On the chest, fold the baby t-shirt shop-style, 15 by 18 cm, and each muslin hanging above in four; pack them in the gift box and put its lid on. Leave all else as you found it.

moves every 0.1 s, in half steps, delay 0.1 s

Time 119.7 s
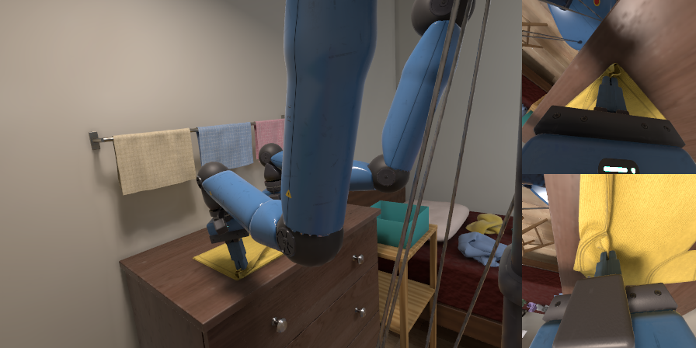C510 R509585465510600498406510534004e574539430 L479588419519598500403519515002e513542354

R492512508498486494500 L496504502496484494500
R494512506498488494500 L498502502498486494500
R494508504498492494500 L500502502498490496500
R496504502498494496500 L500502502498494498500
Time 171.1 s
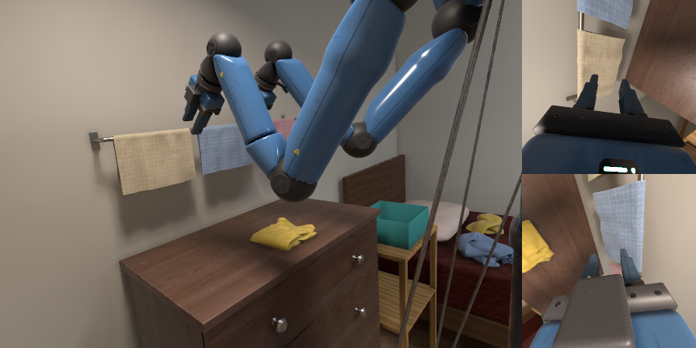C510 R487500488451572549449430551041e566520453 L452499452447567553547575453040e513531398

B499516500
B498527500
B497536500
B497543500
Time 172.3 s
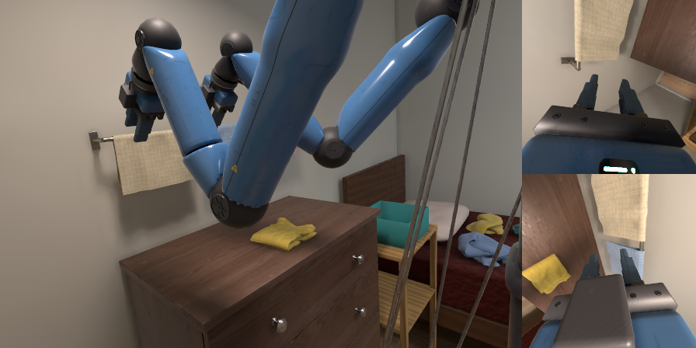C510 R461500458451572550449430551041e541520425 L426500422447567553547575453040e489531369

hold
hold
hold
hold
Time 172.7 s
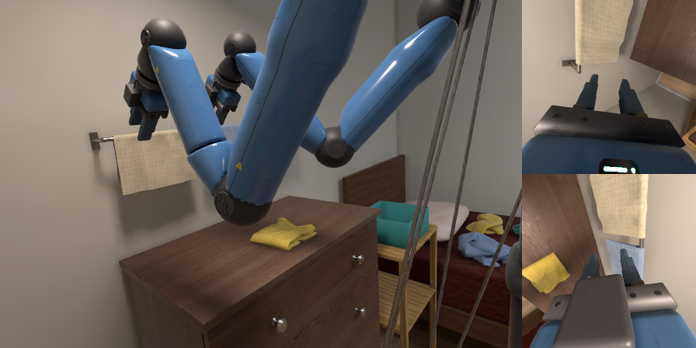C510 R463500460451572549449430551041e541520425 L428499424447567553547575453040e489531369

hold
hold
hold
hold
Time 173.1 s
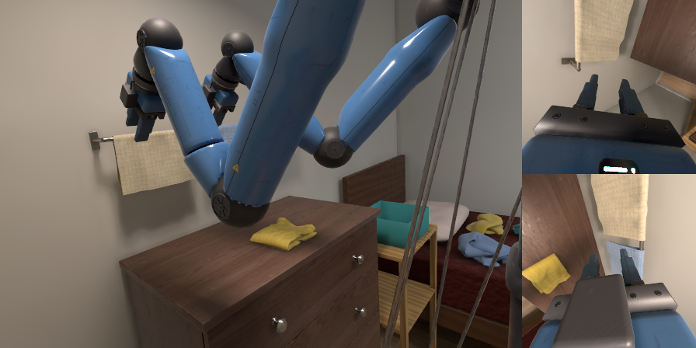C510 R461500459451572549449430551041e541520425 L427499423447567553547575453040e489531369

R496494508 L496494508
R489490513498500498500 L489490513498500498500
R483488517 L481488519496500496500
R479488521498500496500 L477488523496500496500
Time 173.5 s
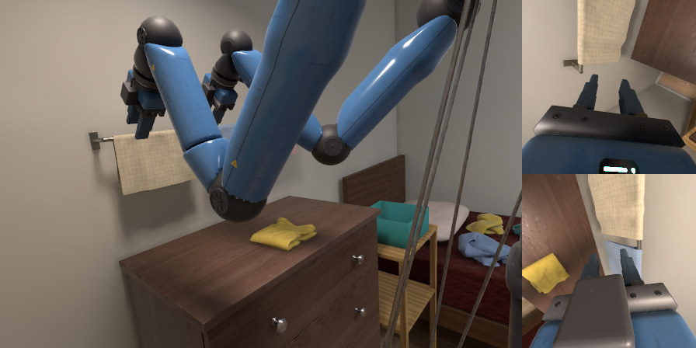C510 R460498461451573549449431551041e539518426 L426498425448568552548574452040e487529371

R477484527496500496500 L475486527496500494500
R477484529496500496500 L475482529494500494500
R477486529496500496500 L477484529494500494500
R477486527496500498500 L477486529496500496500
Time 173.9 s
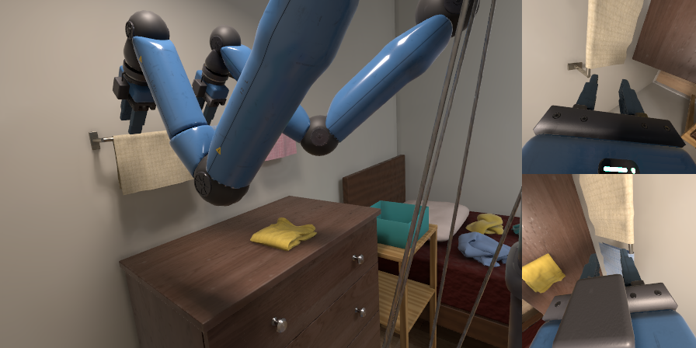C510 R455495467454575547447434553041e534512430 L420495431451572549551569449040e481523377

R479488523496500498500 L477490527496500496500
R481492523496500496500 L479492523494500494500
R481496521496498496500 L481496521494500494500
R483500519496498496500 L483500519496500494500
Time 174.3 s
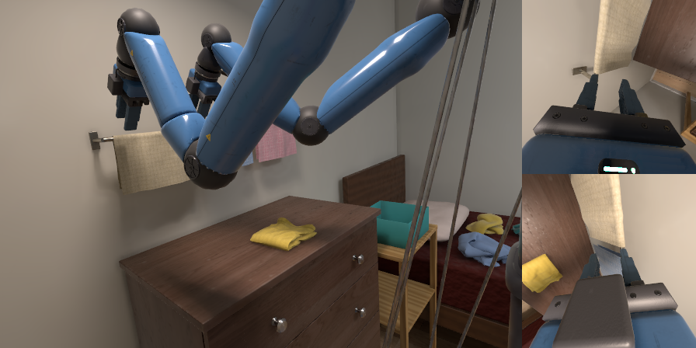C510 R450493473456578544445438555041e530506434 L415493437454576546554565446040e476516382

R485504519496500496500 L483504519496500494500
R485504519496500496500 L483504521494500494500
R485504519496500496500 L483504521494500494500
R485504517496500496500 L485504517494500494500
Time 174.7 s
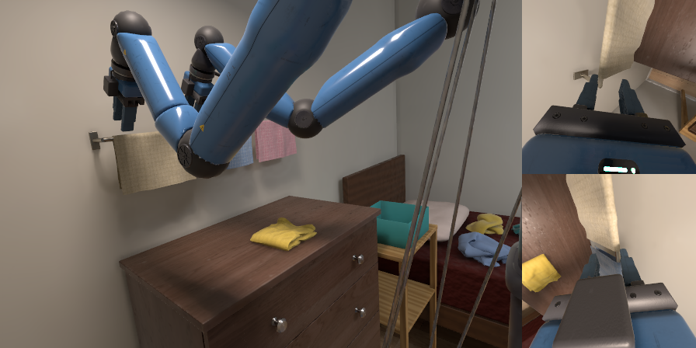C510 R446494477458581541442441557041e528502437 L411494441458580542557560443040e473512385

R487506515496500496500 L487504515494500496500
R489504513496500496500 L489504513496500496500
R492502508 L492504508498500496500
R496500504498500498500 L496502504498500498500
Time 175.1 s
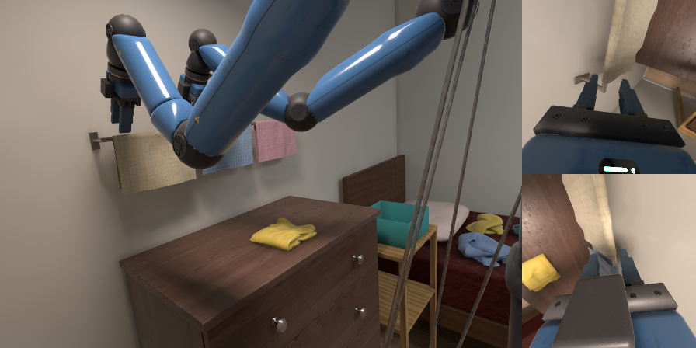C510 R443496480461584539441445559041e526497440 L408495445461583539559555441040e471507388

hold
R500500500 L500498500
hold
hold
R500502500502500504500 L498502500502500502500
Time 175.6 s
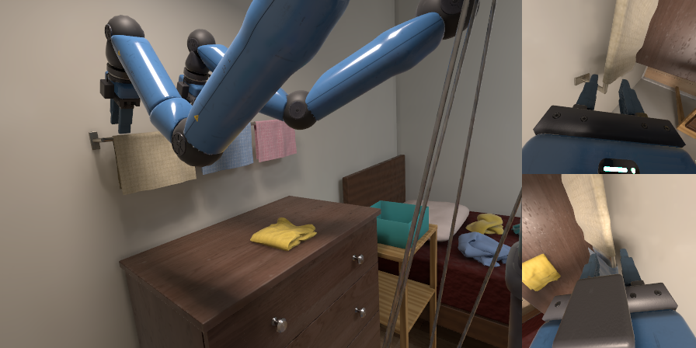C510 R443496481462584538440446559041e525496440 L407496445461584538559555441040e470506388

R498504502504500506500 L496504502504500504500
R494506502506500506500 L494506502506500506500
R492508502508500508497 L494508500506498508497
R492510502508500508500 L492512500506498508500
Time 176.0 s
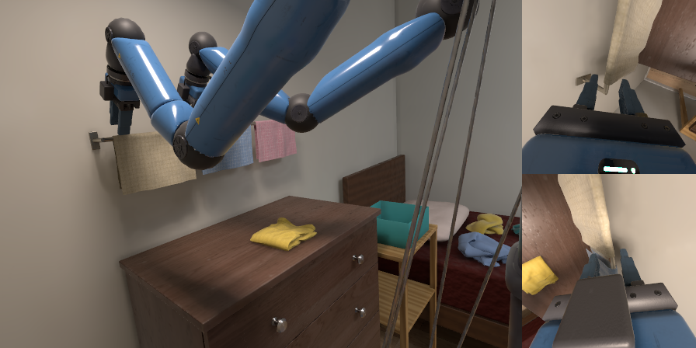C510 R442497481459582540442442558041e526498440 L406496446459582541558558442040e471508387

R494510502508500508500 L492512504508500508500
R494510504508500508500 L492510504508500506500
R494510504506500506497 L494510504506500506500
R494508506504500504500 L494510504504500504497
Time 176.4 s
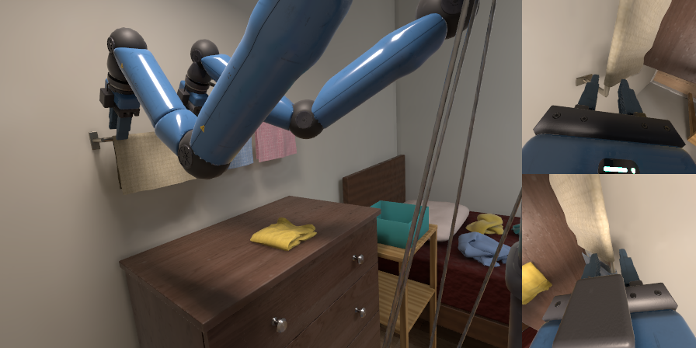C510 R440499482454576545446436554038e529503438 L405499446455577545555564446037e473512385

R494510506504500504500 L494510504504500504500
R494510506504500504500 L494508504504500504500
R494508506502500504497 L494508504502500504497
R496508506502500504500 L494508504502500502500
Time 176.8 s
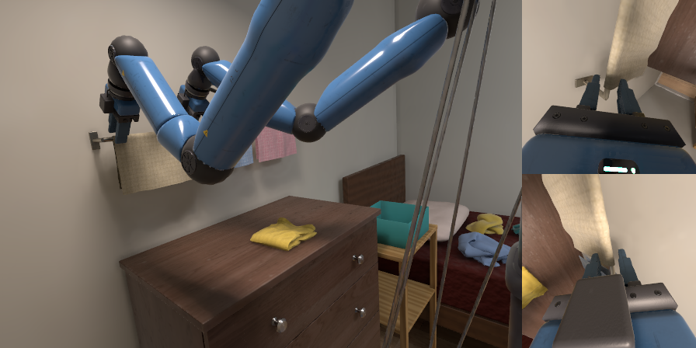C510 R439501483452573548448432552034e530505438 L403501447452574547553567448034e475515383

R496508504502500502497 L494508504502500502500
R496504502502500502500 L496506502502500502500
R498502502 L498502502
hold
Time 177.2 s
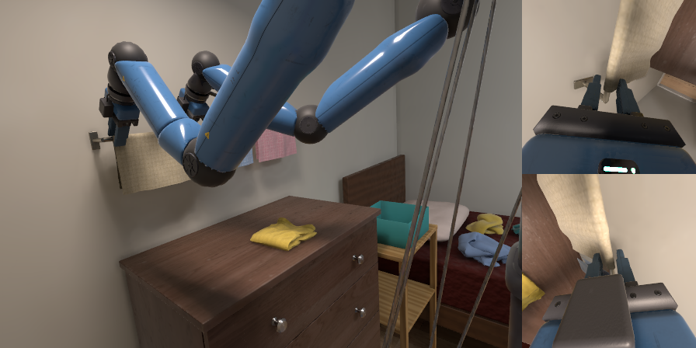C510 R438503484451572549449430551028e531505438 L402503448451573548552569449031e475516383

L502498500500500500497
R500500498500500500497
hold
R500498500500500500497 L500500500
